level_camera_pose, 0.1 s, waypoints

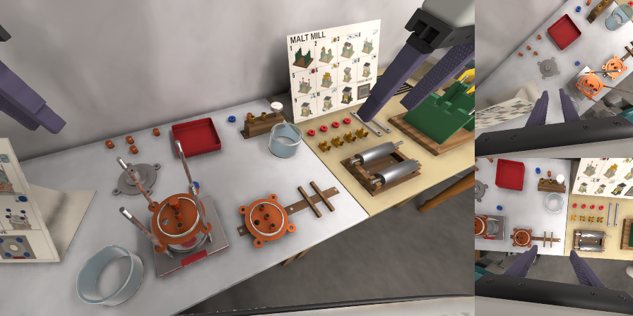R 254 204 276, -5 99 13, 94 0 33, 83. L -301 203 237, 3 99 14, 98 0 -19, 29. Base. Head -4 51. Camera 523, 0 78 63, 100 0 0
R564551319495599513594500533083 L425551309503599514598500481029 B500500500 E500500

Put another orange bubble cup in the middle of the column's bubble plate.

L425552310 E502499
